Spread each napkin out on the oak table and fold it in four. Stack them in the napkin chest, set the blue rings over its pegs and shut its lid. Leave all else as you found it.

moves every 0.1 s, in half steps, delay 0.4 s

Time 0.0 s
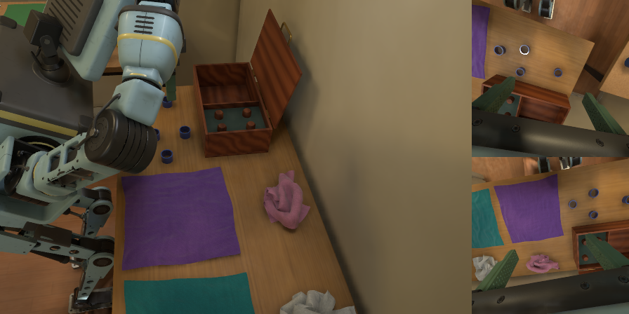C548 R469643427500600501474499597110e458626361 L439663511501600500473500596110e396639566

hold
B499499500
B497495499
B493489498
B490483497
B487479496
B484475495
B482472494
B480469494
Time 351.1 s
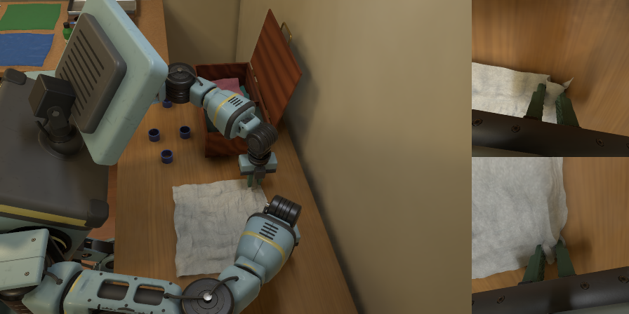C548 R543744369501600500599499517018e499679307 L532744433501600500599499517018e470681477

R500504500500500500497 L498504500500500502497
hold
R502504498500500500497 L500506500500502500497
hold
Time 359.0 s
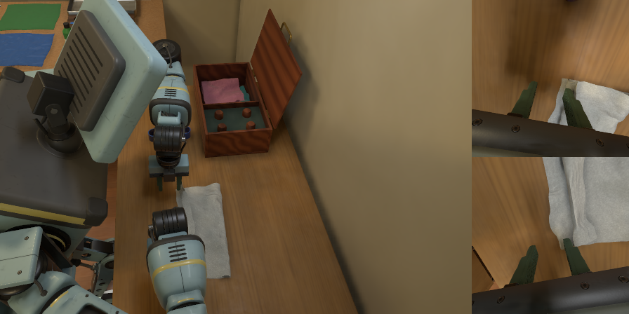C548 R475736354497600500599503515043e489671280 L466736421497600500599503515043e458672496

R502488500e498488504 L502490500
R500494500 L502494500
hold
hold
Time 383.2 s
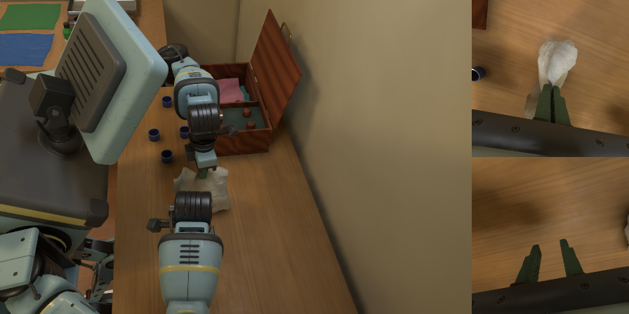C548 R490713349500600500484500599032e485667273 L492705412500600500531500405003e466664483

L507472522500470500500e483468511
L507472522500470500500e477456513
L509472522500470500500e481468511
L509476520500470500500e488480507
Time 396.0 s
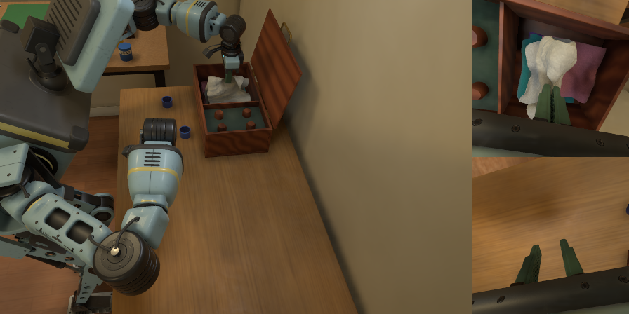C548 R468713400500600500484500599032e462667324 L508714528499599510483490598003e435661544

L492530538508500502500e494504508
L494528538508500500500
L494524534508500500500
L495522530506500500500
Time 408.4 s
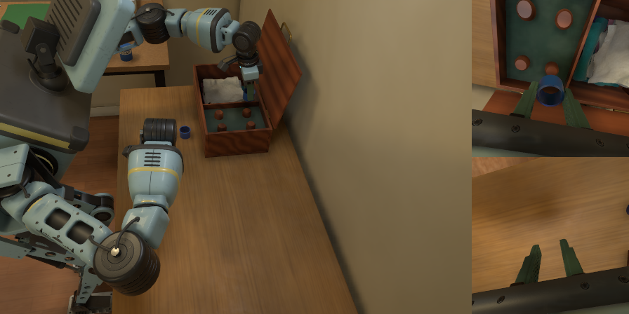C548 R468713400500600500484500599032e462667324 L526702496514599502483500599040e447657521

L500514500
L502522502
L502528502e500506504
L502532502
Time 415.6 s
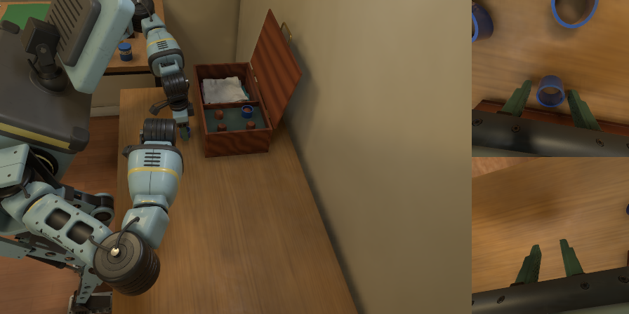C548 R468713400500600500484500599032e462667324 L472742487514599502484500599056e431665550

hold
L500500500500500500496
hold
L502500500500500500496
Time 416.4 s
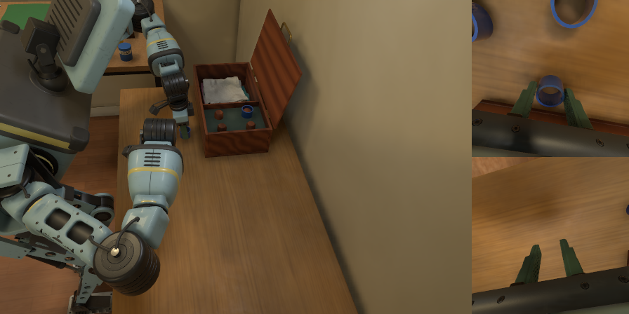C548 R468713400500600500484500599032e462667324 L473742487514599502484500599041e431665550

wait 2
L500482500
L500462498
L500446498
L500438498
L502430496
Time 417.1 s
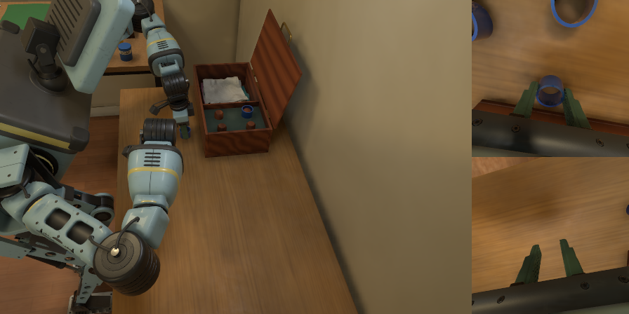C548 R468713400500600500484500599032e462667324 L473739487514599502484500599041e430665551

L504428494e492462494
L512424495e492458492
L520422493e497460486
L526430493
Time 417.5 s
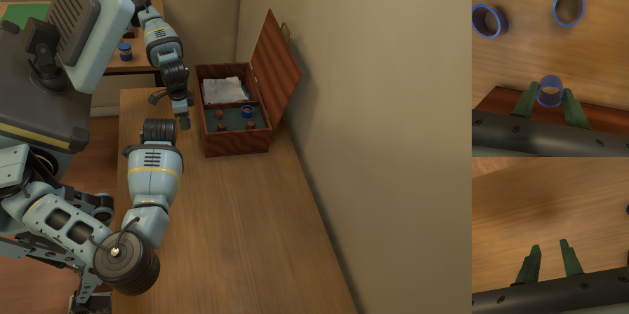C548 R468713400500600500484500599032e462667324 L473725486514599502484500599041e428659551

L534440492
L544458492
L552474492
L562484491
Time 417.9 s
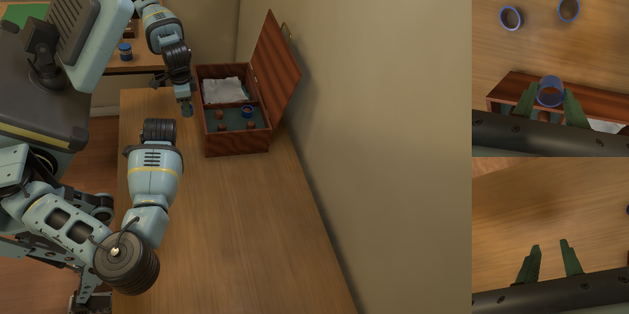C548 R468713400500600500484500599032e462667324 L478709485514599502484500599041e428651548

L572484491
L578488492e534500452
L582492492e534502448
L580494492e535508446
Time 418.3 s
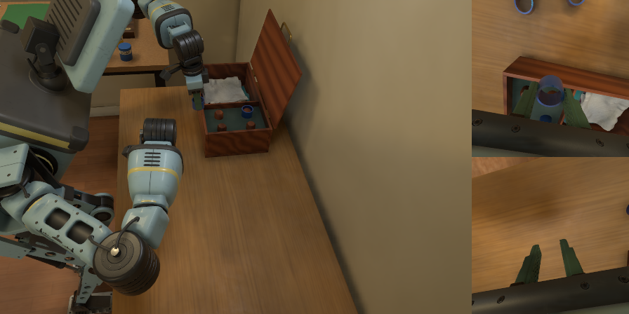C548 R468713400500600500484500599032e462667324 L488703483513599502484500599041e433649541

L576498493e533512445
L574504495e533516443
L574504495
L568506495
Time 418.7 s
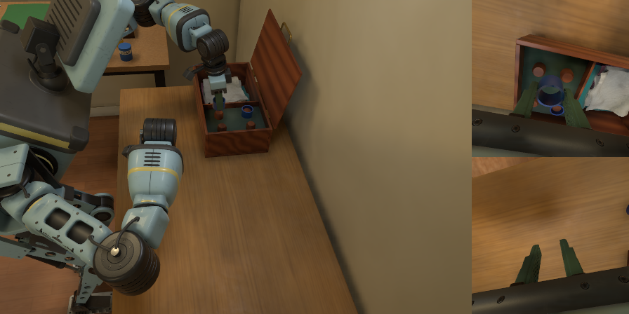C548 R468713400500600500484500599032e462667324 L506701481513599502484500599041e440650530

L560508497
L550508498
L538506500
L520502499
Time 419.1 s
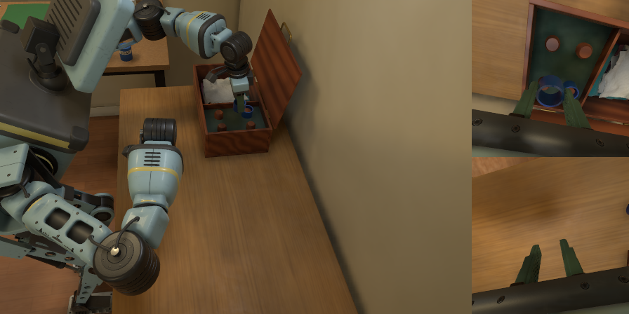C548 R468713400500600500484500599032e462667324 L523702480513599502484500599041e448655516

hold
hold
hold
L500508500
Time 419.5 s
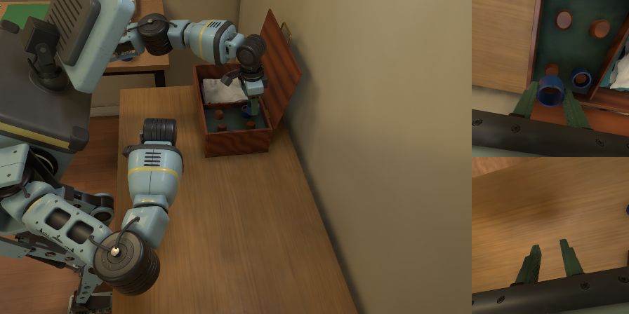C548 R468713400500600500484500599032e462667324 L530703479513599502484500599041e451659505

L500518500
L500526502
L500530502
L500534500
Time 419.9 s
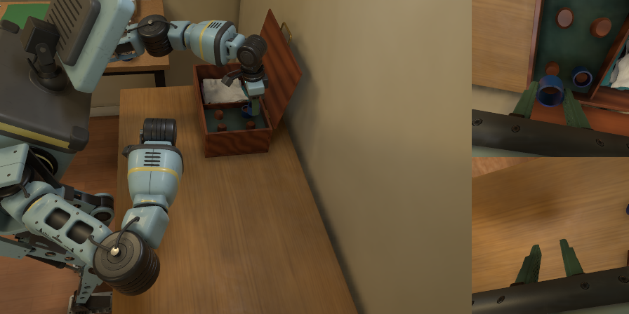C548 R468713400500600500484500599032e462667324 L530704479513599503484500599041e451659505

L500534500
L500534500e500510508
L498534500e498508510
L500534500
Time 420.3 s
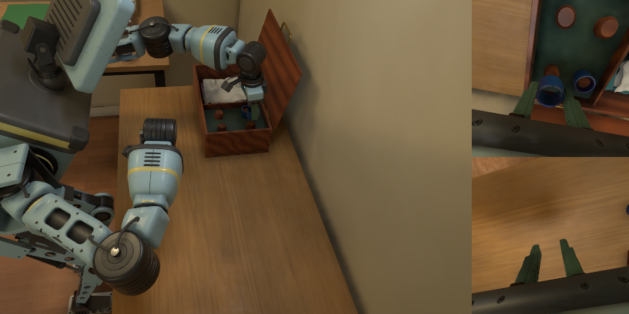C548 R468713400500600500484500599032e462667324 L530710480513599503483500599041e451662507

L500532500
L500522500
L500518500
hold
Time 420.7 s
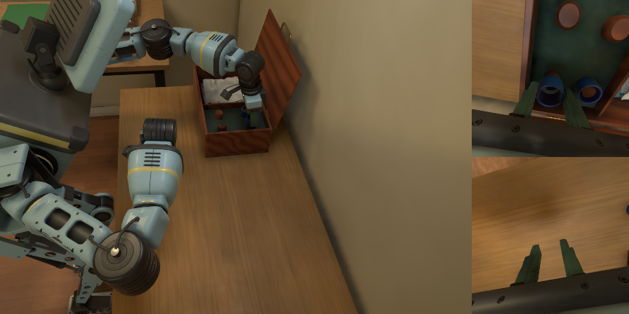C548 R468713400500600500484500599032e462667324 L530718480513599503484500599041e452665509

L500502500
hold
hold
L500500500500500500510
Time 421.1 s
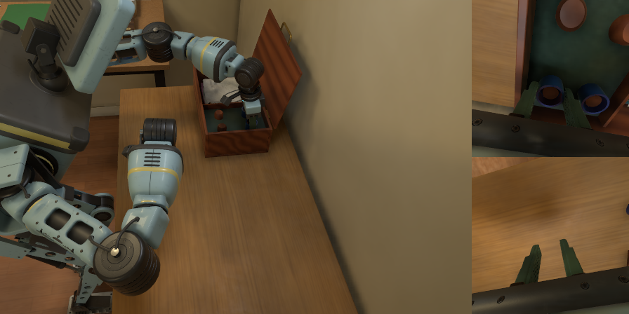C548 R468713400500600500484500599032e462667324 L530722480513599502483500599041e452667509

L500500500500500500506
hold
hold
hold
hold
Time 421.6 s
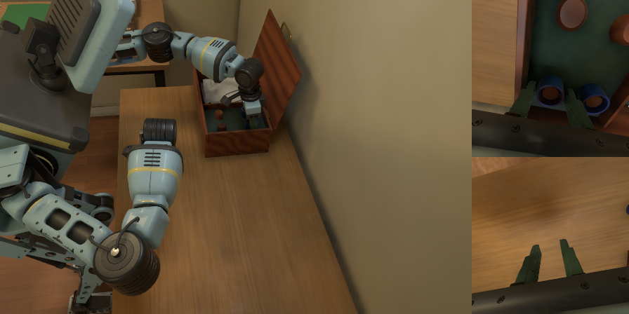C548 R468713400500600500484500599032e462667324 L530722480513599503483500599047e452667509

L500480500
L500460500
L498446500
L496446500
L496466500
L498488500
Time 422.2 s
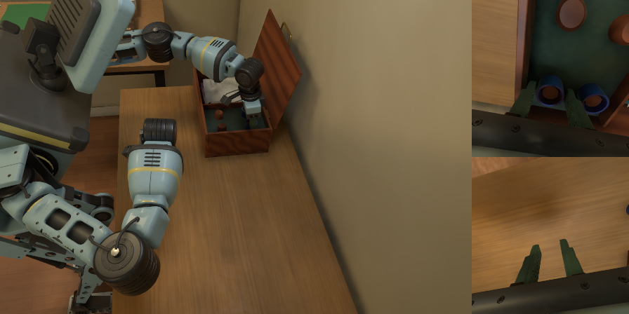C548 R468713400500600500484500599032e462667324 L530719480513599503483500599047e452665509

hold
hold
L472480501500500500514e486474533
L444464503e473458565
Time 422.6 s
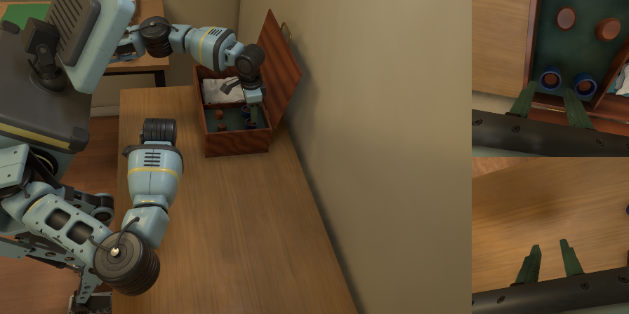C548 R468713400500600500484500599032e462667324 L529710480513599503483500599047e451662509

L432472505e469464571
L430494503e469476565
L430502503
L426504503
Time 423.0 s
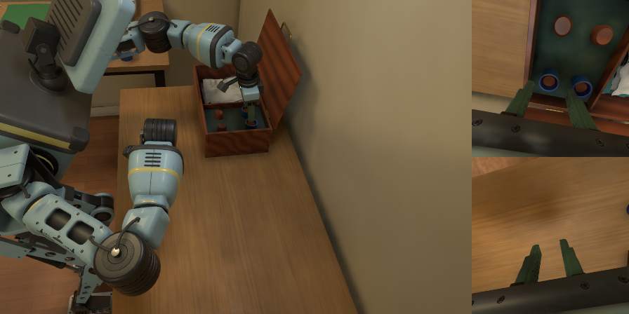C548 R468713400500600500484500599032e462667324 L523706480514599503484500599061e448657516

L422504502
L420504502
L420504500e468486543
L420506500e468484537
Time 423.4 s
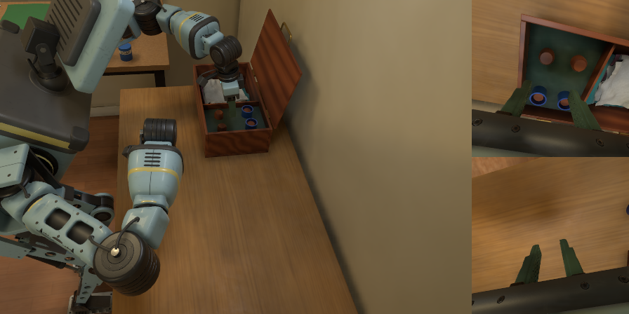C548 R468713400500600500484500599032e462667324 L507705481514599503484500599061e442653529

L422508500
L424508501
L424508501
L420512498
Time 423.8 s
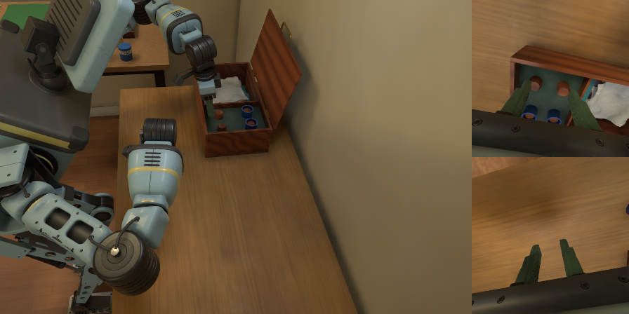C548 R468713400500600500484500599032e462667324 L487707481514599503484500599061e434650540

L418518494e475494523
L418522494e477492519
L420526496
L428530499
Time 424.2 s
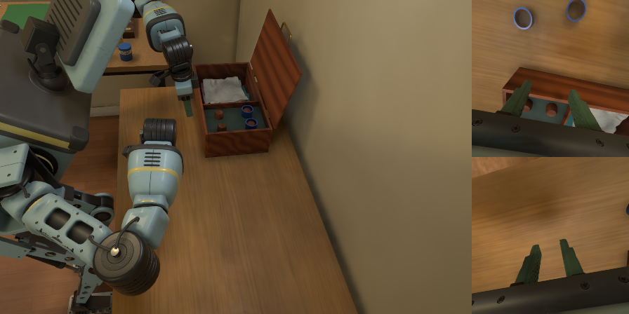C548 R468713400500600500484500599032e462667324 L470709481514599502484500599061e428649547

L440536501
L452538504
L466544504
L476548507e502516506
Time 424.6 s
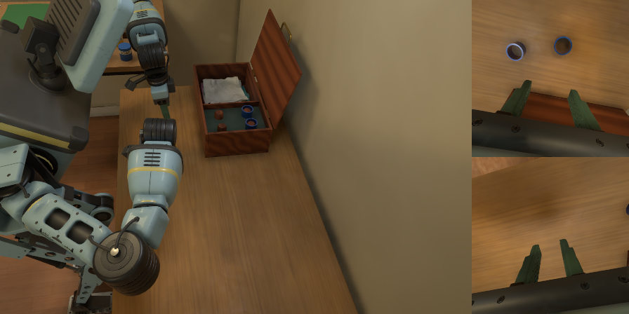C548 R468713400500600500484500599032e462667324 L455714480514599502484500599061e424649551

L486544507
L492536506
L496522504
hold
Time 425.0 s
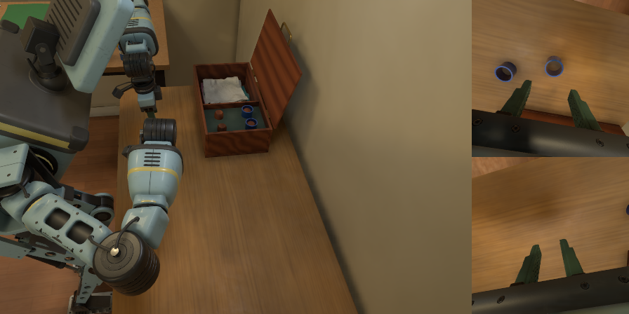C548 R468713400500600500484500599032e462667324 L446725481514599502484500599061e424653553

hold
hold
L500516498
L500532498
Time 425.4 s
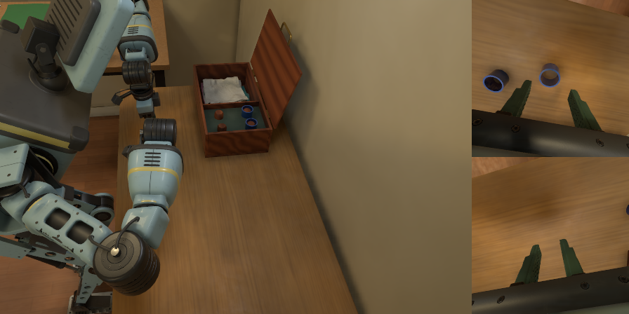C548 R468713400500600500484500599032e462667324 L446729482514599502484500599061e424656554

L502540498
L502538498
L500538498
L500534498
L500522498
